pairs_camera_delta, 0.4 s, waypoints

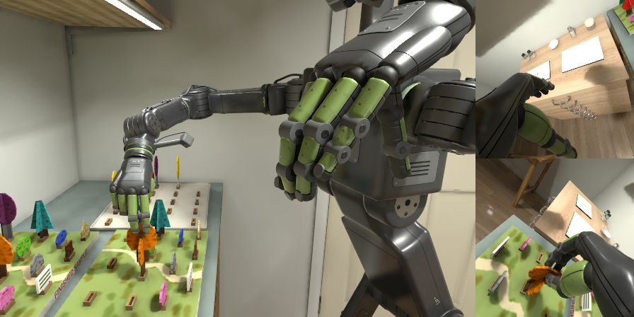R -196 137 700, -2 99 12, 8 12 -99, 6, tips 14 37 124, 26 57 125, 6 58 126, -10 43 56, -22 41 51. L 95 11 293, -2 97 24, 93 -7 36, 96, tips 15 12 123, 21 -106 124, 4 -106 125, -13 -107 122, -28 -104 102. Base. Camera 1282, 2 -97 -24

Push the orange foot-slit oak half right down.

R: position x=-5 y=-23 z=+6 rotation rx=-0.8 ry=-0.2 rz=+3.2 grip=+21 thumb thumb_x=+1 thumb_y=-11 thumb_z=+1 index index_x=-1 index_y=+10 index_z=+1 middle middle_x=+0 middle_y=+10 middle_z=+0 ring ring_x=+0 ring_y=-2 ring_z=+7 little little_x=+0 little_y=-2 little_z=+5 | L: position x=+0 y=+0 z=+0 rotation rx=-0.1 ry=+0.0 rz=+0.0 | base forward=+0 left=+0 turn_left=+0.0
